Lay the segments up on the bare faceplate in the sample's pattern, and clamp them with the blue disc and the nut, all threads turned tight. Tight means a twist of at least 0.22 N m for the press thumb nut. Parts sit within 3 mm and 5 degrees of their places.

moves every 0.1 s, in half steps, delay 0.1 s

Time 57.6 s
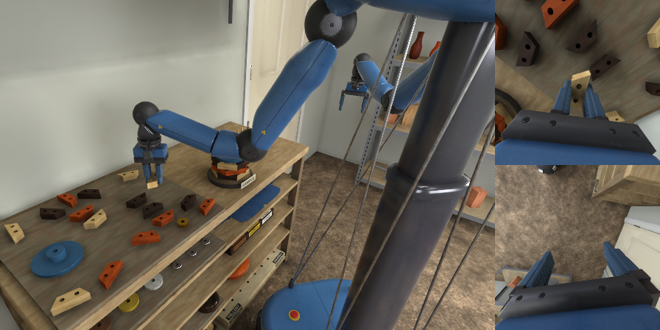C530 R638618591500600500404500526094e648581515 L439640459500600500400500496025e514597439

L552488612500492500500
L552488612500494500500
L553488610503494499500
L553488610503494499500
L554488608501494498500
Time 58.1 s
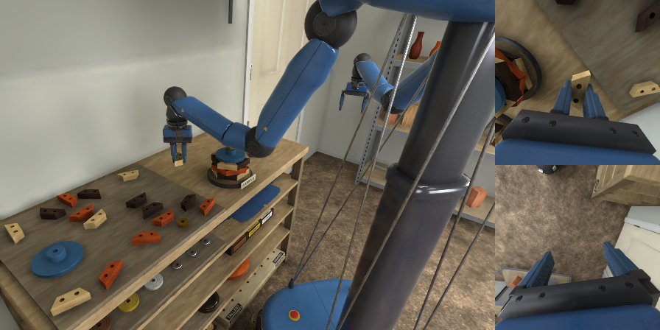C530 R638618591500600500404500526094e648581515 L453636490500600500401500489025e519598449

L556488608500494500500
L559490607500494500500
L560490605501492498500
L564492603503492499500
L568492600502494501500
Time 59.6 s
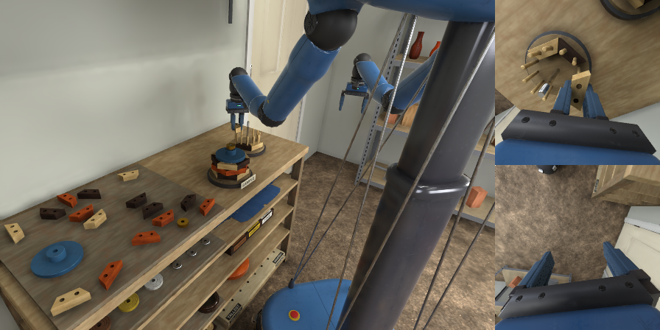C530 R638618591500600500404500526094e648581515 L498634554500600500403500474025e529587481

hold
hold
hold
L501506498
L501512498499500502500
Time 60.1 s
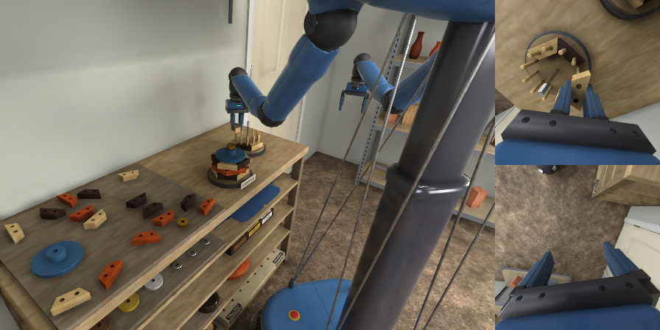C530 R638618591500600500404500526094e648581515 L498634554500600500403500475025e529587481

L501514498
L500512500
L500514500
L500520500
L498532499500498496500
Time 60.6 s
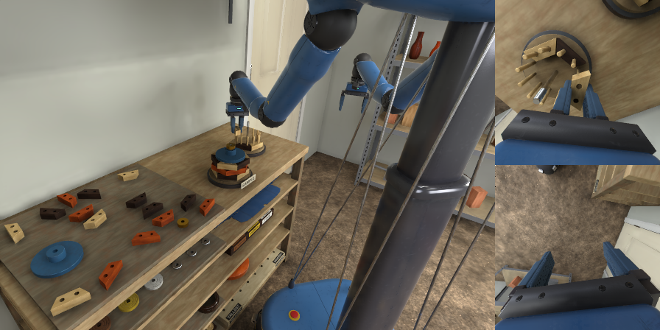C530 R638618591500600500404500526094e648581515 L499638554500600499403500475025e530587481

L498544499501498494500
L498548499502500497500
L498546499
L498536499
L498524499
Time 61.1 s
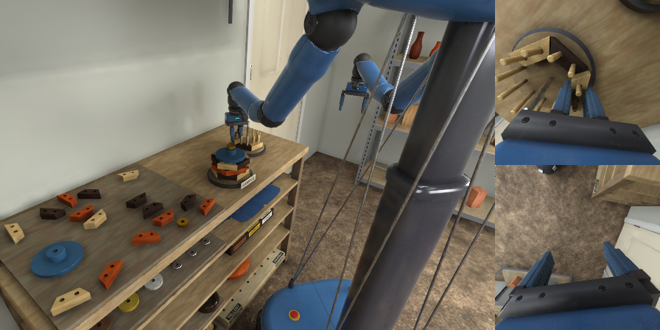C530 R638618591500600500404500526094e648581515 L498650554503600500404503474025e529587481

L498510499
hold
hold
L499502497500500500517
hold
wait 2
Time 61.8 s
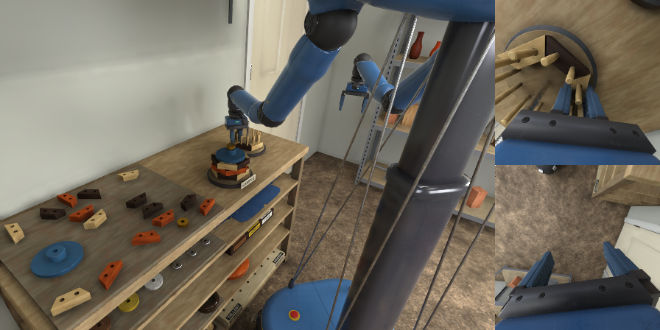C530 R638618591500600500404500526094e648581515 L498652554503600500403502474025e529587481

hold
hold
L500486500
L500462500
L498438499499500502500
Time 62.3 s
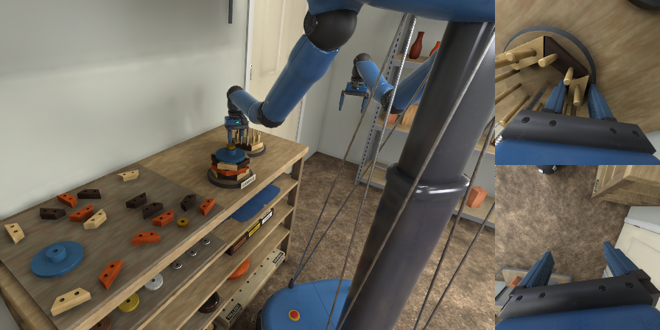C530 R638618591500600500404500526094e648581515 L498650553503600500404502474042e529587480

L497422498498500503500
L481430478500504504500
L451460445499510502500
L429486419498514499503
L420496409500514500500
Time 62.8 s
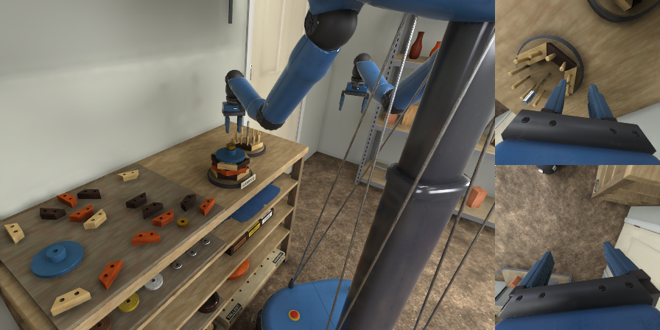C530 R638618591500600500404500526094e648581515 L488635543500600500402500480042e526590474

L420502406500516500500
L421506407499516502500
L427506406499516502503
L434506401500516500500
L445508393500516500500
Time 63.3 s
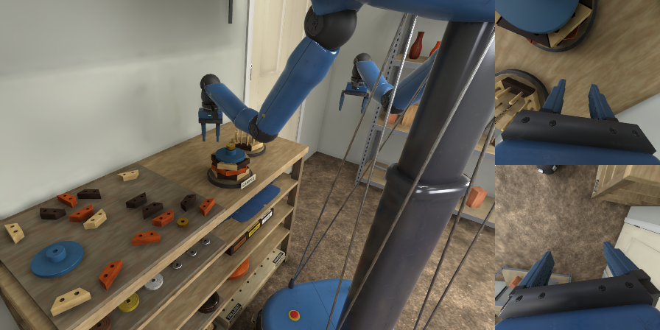C530 R638618591500600500404500526094e648581515 L469636519500600500400500494045e521595460

L457508389499516502500
L469508384497516501500
L483510380498516499500
L493510379500516500500
L499510380499516502500
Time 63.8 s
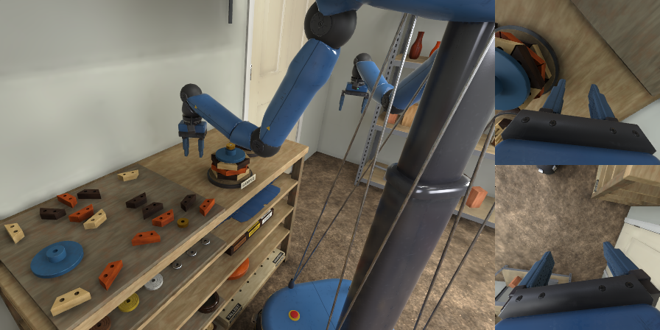C530 R638618591500600500404500526094e648581515 L459638487500600500400500510045e526601445

L505510381499516502500
L510512381498516499500
L511512382498514499500
L512512385499514502500
L511518403499512502500
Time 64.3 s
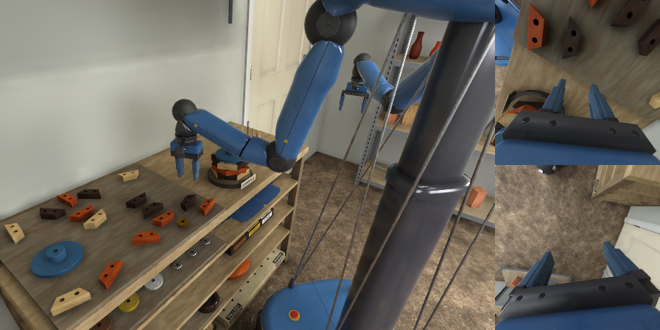C530 R638618591500600500404500526094e648581515 L461642451500600501403499526045e537604433

L509526431498508499500
L505524464498506499500
L501512487
L499502497
hold
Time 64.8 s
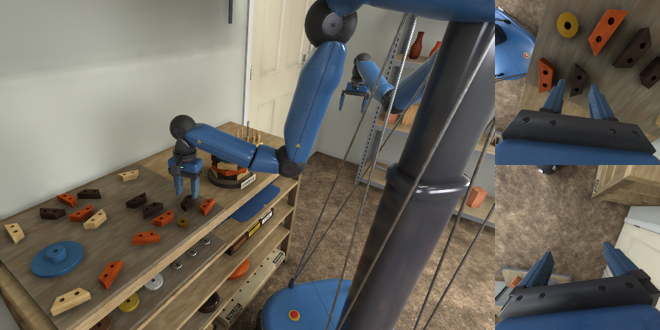C530 R638618591500600500404500526094e648581515 L462646441500600500405500531045e540605431

hold
hold
hold
hold
L499512502
L499524502
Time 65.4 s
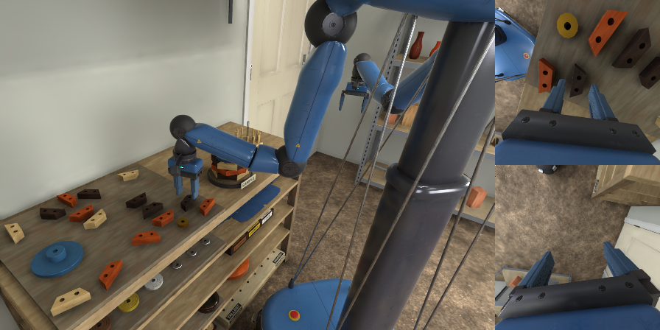C530 R638618591500600500404500526094e648581515 L462648441500600500405500530045e540605431

L502530501500498500500
L500530500
L500528500
L500522500
L500512500
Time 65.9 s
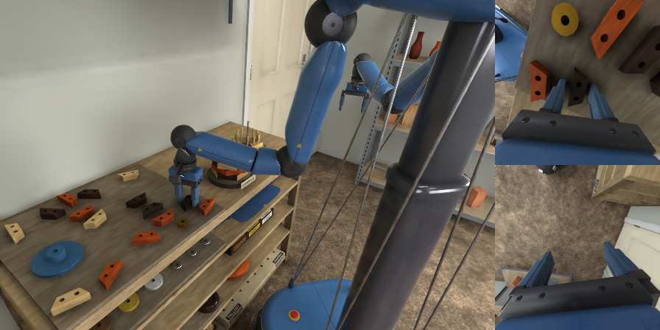C530 R638618591500600500404500526094e648581515 L462655441500600500404500530045e541605431

hold
hold
L500498500500500500460
L500500500500500500460
L500500500500500500460
L500500500500500500462
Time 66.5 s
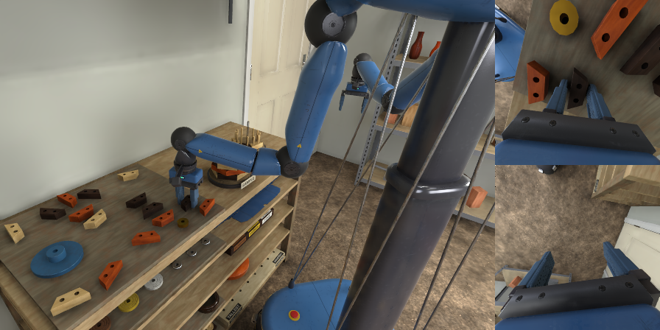C530 R638618591500600500404500526094e648581515 L462655441500600500404500530026e541605431

hold
hold
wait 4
L500474500
L500450504
L496440528500498500500
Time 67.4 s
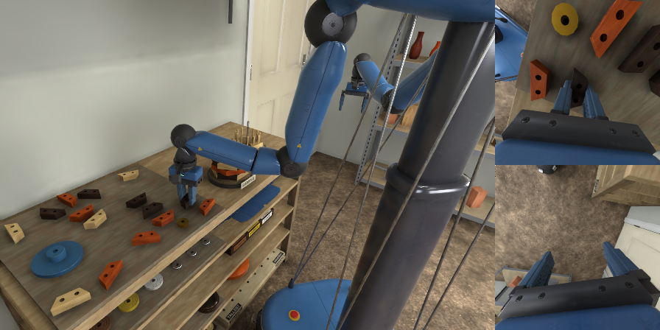C530 R638618591500600500404500526094e648581515 L462650442500600500404500530025e541605431

L493440558500494500500
L488458587500492500500
L483478608501490498500
L484486615501488498500
L485488616502488501500
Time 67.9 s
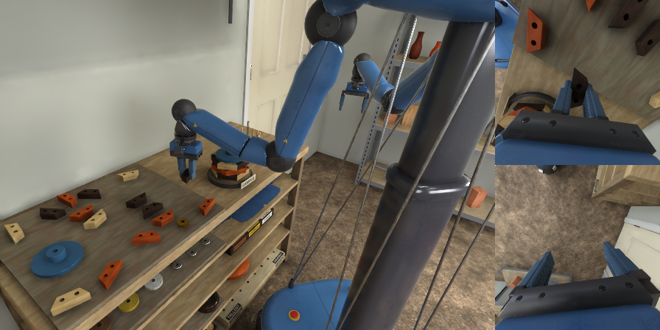C530 R638618591500600500404500526094e648581515 L458640469500600499402500520025e530603438

L485488616502490501500
L489486618503490499500
L496486617503488499500
L506486616500486500500
L520486615500486500500
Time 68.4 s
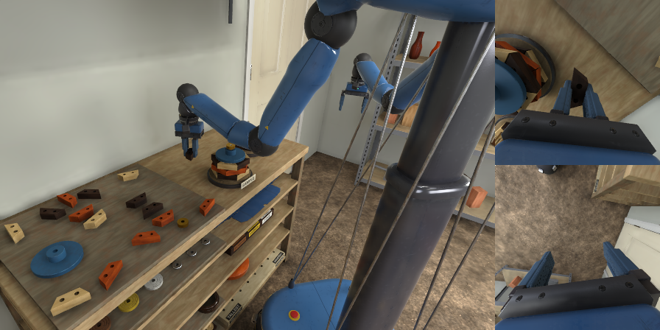C530 R638618591500600500404500526094e648581515 L458636502500600499400500509025e520597453

L535488609502486501500
L555488598502488501500
L576488584502488501500
L593490566501488498500
L605494550501488498500
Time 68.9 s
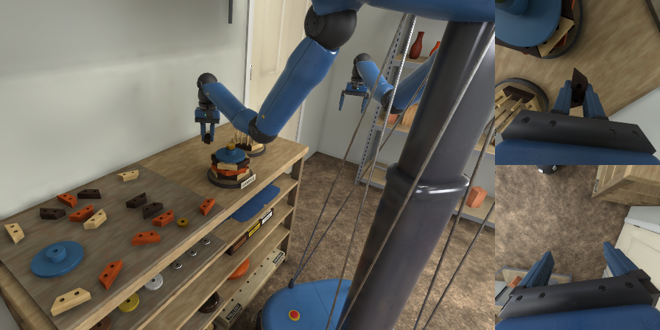C530 R638618591500600500404500526094e648581515 L475633525500600500400499498025e524594464

L609494543500488500500
L608496540500488500500
L608498540503490499500
L609500543504490500500
L608500545501488498500
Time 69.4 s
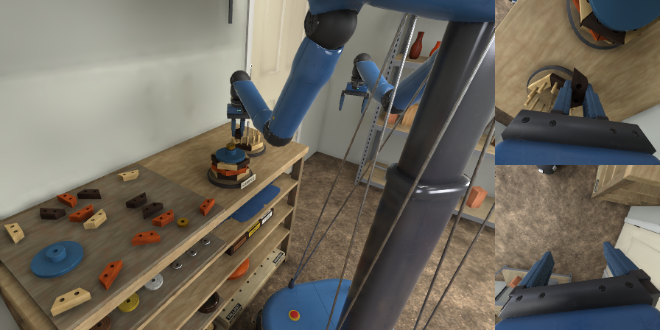C530 R638618591500600500404500526094e648581515 L509633538498600501401499485025e537597465

L603498549497488496500
L581498569499488497500
L552500587500488500500
L520504587500490500500
L495506570501494498500
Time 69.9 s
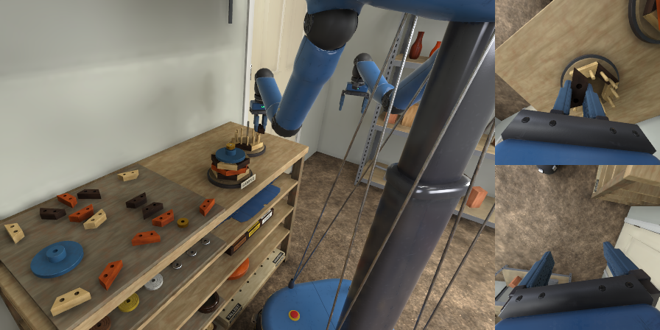C530 R638618591500600500404500526094e648581515 L525633558499600499403499475025e541590479

L490504538
L492500509
hold
hold
hold
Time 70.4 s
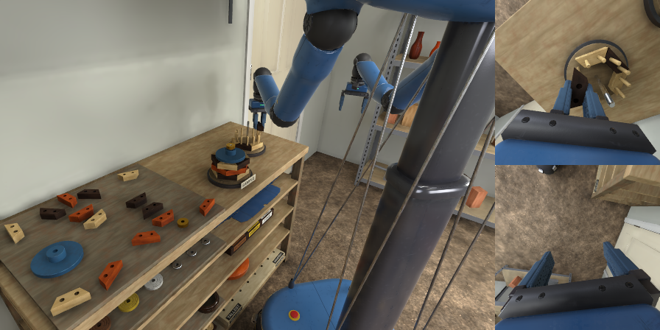C530 R638618591500600500404500526094e648581515 L524634561500600500403500475025e540587483

hold
hold
hold
hold
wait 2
L503506499500498500500
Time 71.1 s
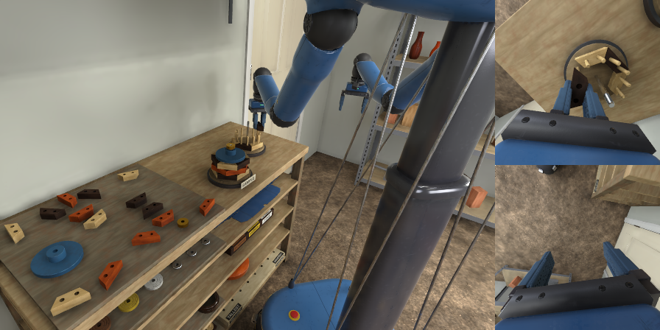C530 R638618591500600500404500526094e648581515 L524634561500600500403500475025e540587483

L503512499
L503514499
L500512500
L500514500
L501520498
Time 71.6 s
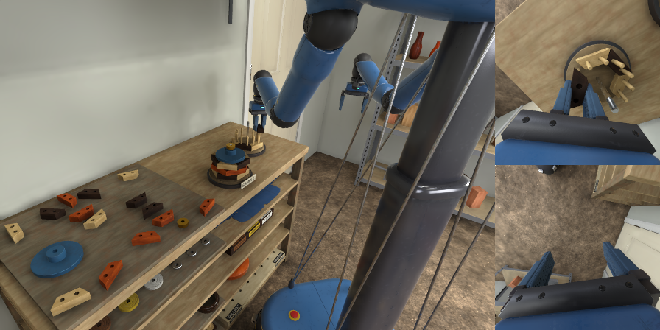C530 R638618591500600500404500526094e648581515 L524637561500600500403500474025e540588483

L501532498498500503500
L500544500497500505500
L502548501500500504500
L502546501
L503536499
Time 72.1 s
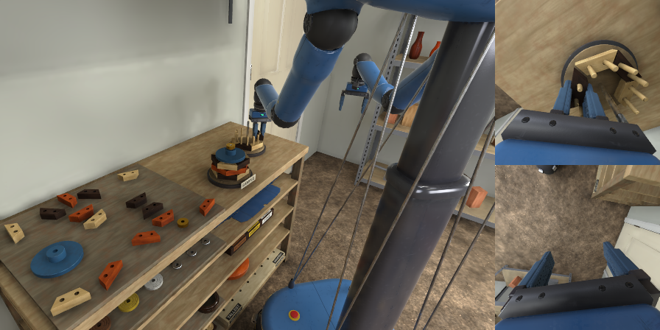C530 R638618591500600500404500526094e648581515 L524649561497600499404497474025e541588483

L503522499
L503510499
hold
hold
L502500501500500500517
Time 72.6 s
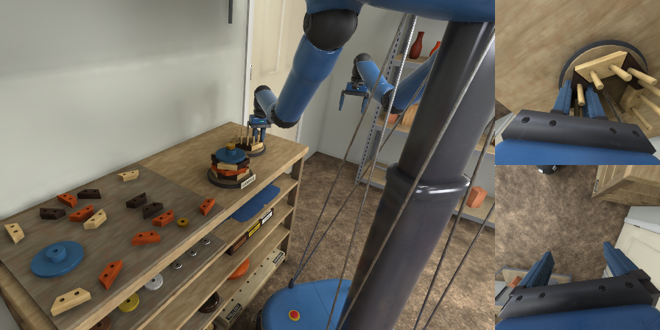C530 R638618591500600500404500526094e648581515 L524652561497600499404497474025e541588483

hold
hold
hold
L500500500
hold
L499486497
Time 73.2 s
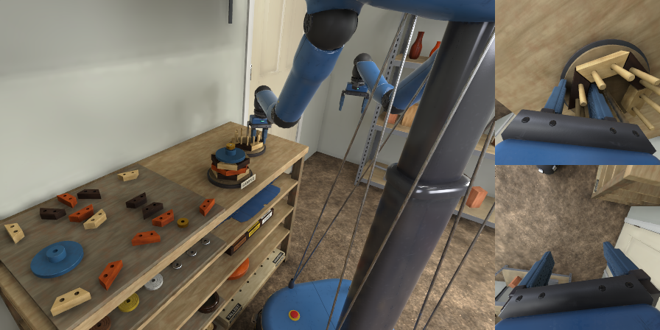C530 R638618591500600500404500526094e648581515 L524652561497600499404497474042e541588483

L501462498499500497500
L503440499
L502424501502500497500
L505432475500502496500
L510458430497504498500
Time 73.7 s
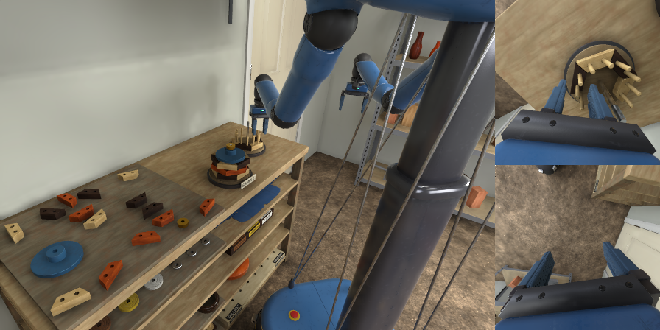C530 R638618591500600500404500526094e648581515 L525637559500600499403500475042e541589481

L491480406497508498503
L451494408497510498500
L417500423497510501500
L398502440497510501500
L390502451496510503500
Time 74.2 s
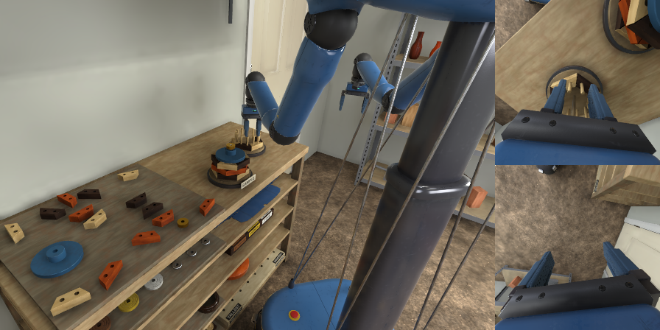C530 R638618591500600500404500526094e648581515 L506634535500600497401500484045e537597466

L388502458495508502500
L389500456493508501500
L390500454491510500500
L393500449489510499500
L397502438489510499500
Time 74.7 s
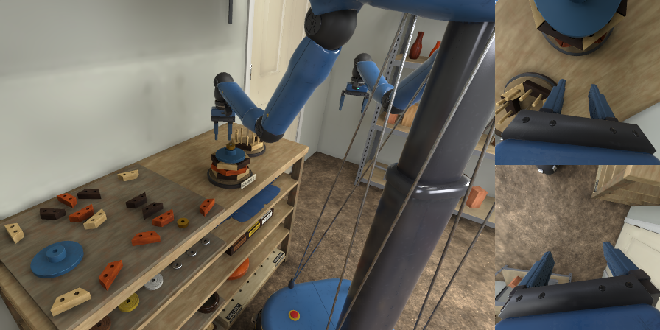C530 R638618591500600500404500526094e648581515 L476635523501599489400500493045e524593467

L405502428491510500500
L412502420493508501500
L421504412495508502500
L426504408495510502500
L431504403495510502500
